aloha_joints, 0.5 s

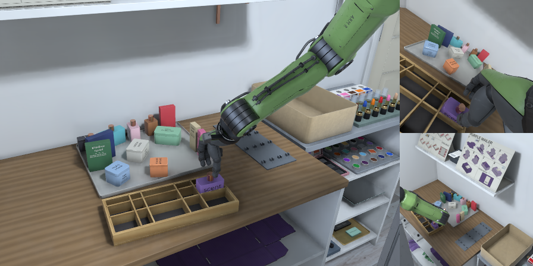R joints -29 41 103 -80 109, 246 -471 103, 1 0 -100, 1 -100 0, 43, tips 14 18 125, 21 77 126, 4 76 125, -10 40 66. Torso joints 909. Base. Camera 626 266 662, -37 -79 -48, -91 41 2
[-0.512, 0.712, 1.801, -1.389, 1.894, 0.45, 0.014, 0.018, 0.125, 0.021, 0.077, 0.126, 0.004, 0.076, 0.125, -0.010, 0.040, 0.066, 0.909, 0.000, 0.000, 0.000]

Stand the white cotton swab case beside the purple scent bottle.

[-0.515, 0.715, 1.803, -1.389, 1.897, 0.45, 0.014, 0.018, 0.125, 0.021, 0.077, 0.126, 0.004, 0.076, 0.125, -0.010, 0.040, 0.066, 0.913, 0.000, 0.000, 0.000]
